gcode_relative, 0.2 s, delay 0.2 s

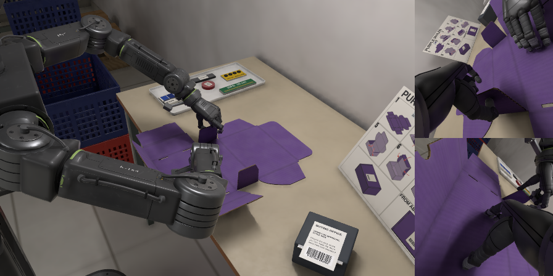R 464 -48 11, 2 3 -100, 29 96 3, 81, tips 13 -15 101, 17 88 104, 4 90 103, -11 92 101, -24 90 85. L 589 85 59, 22 -6 -97, -41 90 -15, 24, tips 17 -16 89, 13 -68 91, 5 -37 63, -8 -34 56, -17 -33 50. Base. Camera 127 -818 802, 35 72 -60, 89 -46 -3

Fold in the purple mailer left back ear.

T1 G91 G1 X0.0 Y0.0 Z0.0 A0.0 B0.0 C0.0 S76.4
T2 G91 G1 X1.5 Y-18.9 Z-22.9 A2.6 B-0.2 C3.4 S28.1
T2 M100 (thumb) -1.6 1.7 1.1
M100 (base) 0.0 -0.1 0.0
